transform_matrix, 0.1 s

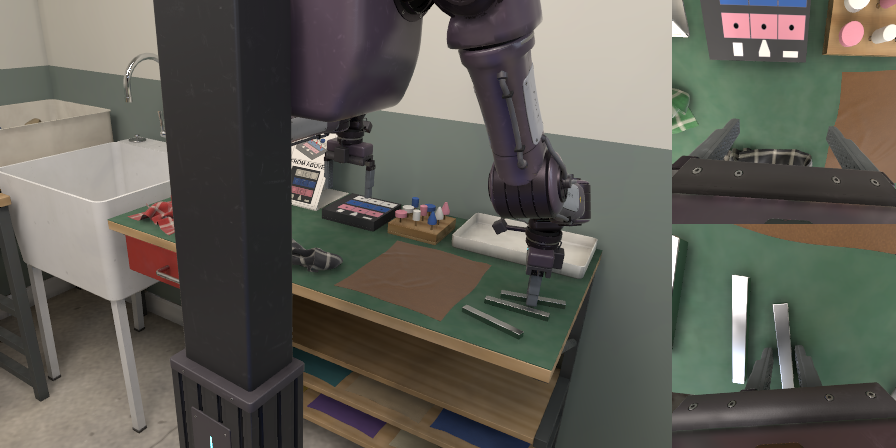R 504 -248 835, 0 0 -100, 96 29 0, 27. L 530 248 961, 0 0 -100, 0 -100 0, 110. Base. Camera -565 -488 1404, 76 53 -38, 58 -81 2
right matrix: -0.289 0.957 0.000 0.504 0.957 0.289 0.001 -0.248 0.001 0.000 -1.000 0.835; gripper: 0.027
left matrix: 1.000 0.000 -0.002 0.530 0.000 -1.000 0.000 0.248 -0.002 0.000 -1.000 0.961; gripper: 0.110
base: 0.000 0.000 0.000

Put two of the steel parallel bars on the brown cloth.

right matrix: -0.290 0.957 0.001 0.504 0.957 0.290 0.001 -0.247 0.001 0.001 -1.000 0.835; gripper: 0.001
left matrix: 1.000 0.000 -0.003 0.530 0.000 -1.000 -0.001 0.248 -0.003 0.001 -1.000 0.961
